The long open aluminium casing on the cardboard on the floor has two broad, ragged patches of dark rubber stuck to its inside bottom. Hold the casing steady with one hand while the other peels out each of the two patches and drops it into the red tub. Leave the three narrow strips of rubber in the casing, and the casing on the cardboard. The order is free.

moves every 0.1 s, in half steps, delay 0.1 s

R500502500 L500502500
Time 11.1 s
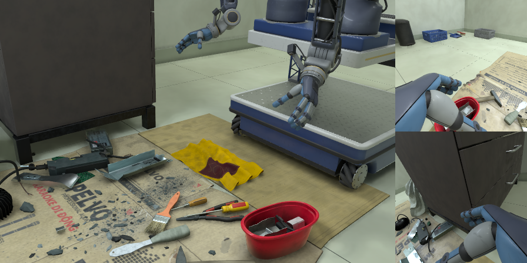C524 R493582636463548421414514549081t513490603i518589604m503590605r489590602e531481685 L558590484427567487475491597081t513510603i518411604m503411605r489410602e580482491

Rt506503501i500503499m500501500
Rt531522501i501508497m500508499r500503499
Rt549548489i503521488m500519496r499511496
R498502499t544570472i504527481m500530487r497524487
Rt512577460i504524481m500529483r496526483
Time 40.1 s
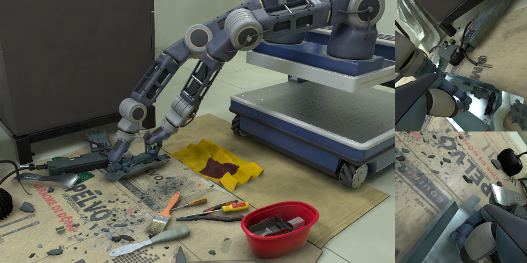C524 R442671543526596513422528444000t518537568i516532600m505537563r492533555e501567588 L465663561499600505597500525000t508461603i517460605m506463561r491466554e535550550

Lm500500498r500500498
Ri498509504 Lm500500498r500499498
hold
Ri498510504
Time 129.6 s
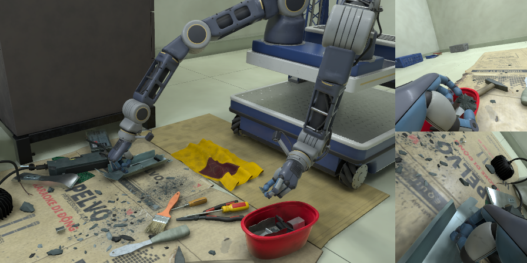C524 R441671543519598507420519443000t518537568i516531600m505537563r492534556e499564590 L547640468432572488508524597021t514484591i514440592m505462552r492464546e589538481

L537526458499490507500
L522518477
Ri499505503
Rr500499500 L501504498
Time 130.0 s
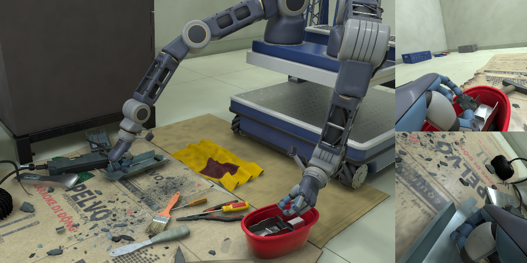C524 R441671543519598507420519443000t518537568i516531600m505537563r492534556e499564590 L558646456428567481498525597021t514484591i514440592m505462552r492464546e597544479

hold
hold
hold
hold
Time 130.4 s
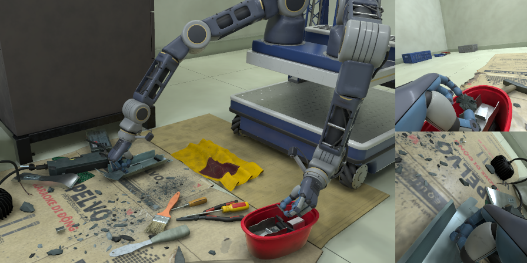C524 R441671543519598507420519443000t518537568i516531600m505537563r492533556e499564590 L558646456428567481498525597021t514484591i514440592m505462552r492464546e597544479

Rr500501499
Ri498506503
hold
Ri498507503
hold
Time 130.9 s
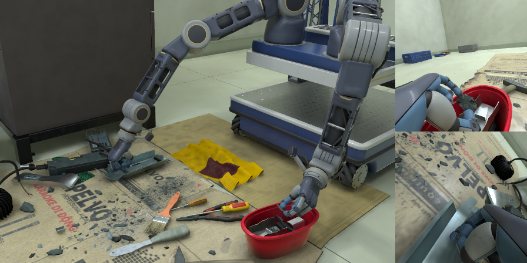C524 R441671543519598507420519443000t518537568i516531600m505537563r492534555e499564590 L558646456428567481498525597021t514484591i514440592m505462552r492464546e597544479

hold
Rr500500501
hold
hold
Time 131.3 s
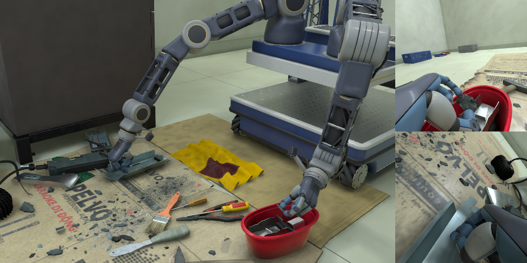C524 R441671543519598507420520443000t518537568i516531600m505537563r492534555e499564590 L558646456428567481498525597021t514484591i514440592m505462552r492464546e597544479

hold
hold
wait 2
Ri498506503
hold
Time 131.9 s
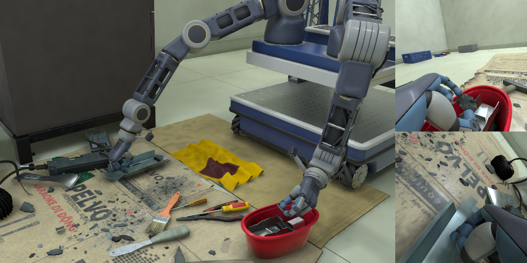C524 R441671543519598507420519443000t518537568i516531600m505537563r492534556e499564590 L558646456428567481498525597021t514484591i514440592m505462552r492464546e597544479

Ri499505503
hold
hold
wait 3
Ri498506503
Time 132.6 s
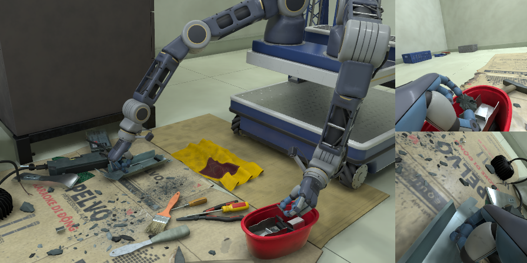C524 R441671543519598507420519443000t518537568i516531600m505537563r492534556e499564590 L558646456428567481498525597021t514484591i514440592m505462552r492464546e597544479

hold
Ri498507503
hold
hold
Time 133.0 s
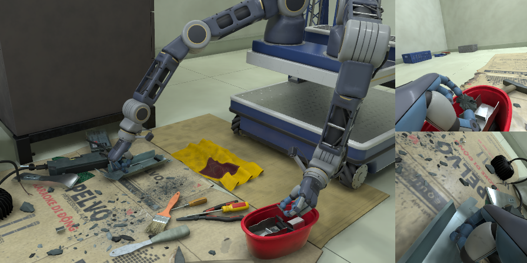C524 R441671543519598507420519443000t518537568i516531600m505537563r492534556e499564590 L558646456428567481498525597021t514484591i514440592m505462552r492464546e597544479

hold
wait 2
Rr501499500
hold
hold
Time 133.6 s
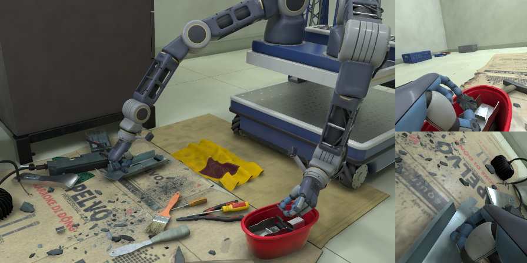C524 R441671543519598507420519443000t518537568i516531600m505537563r492533556e499564590 L558646456428567481498525597021t514484591i514440592m505462552r492464546e597544479

Rr500500499
hold
Ri498506503
hold
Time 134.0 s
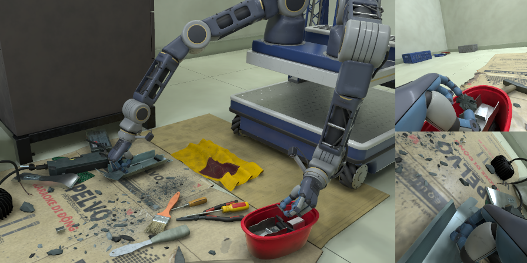C524 R441671543519598507421520442000t518537568i516531600m505537563r492533555e499564590 L558646456428567481498525597021t514484591i514440592m505462552r492464546e597544479

Rr500501500
Ri499505503
hold
Rr499500501
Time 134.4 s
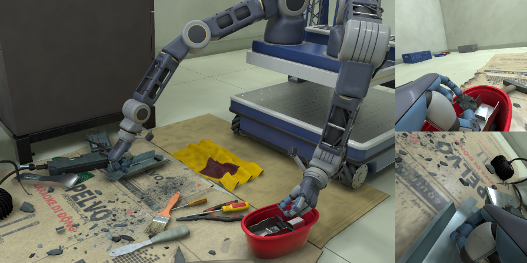C524 R441671543519598507421519443000t518537568i516531600m505537563r492534555e499564590 L558646456428567481498525597021t514484591i514440592m505462552r492464546e597544479

hold
Lt500492497i502510496m500500501
R504490501i499506503 Lt500496499i501505498m500500501
R505464504 Lt500501500i500499500m500500499
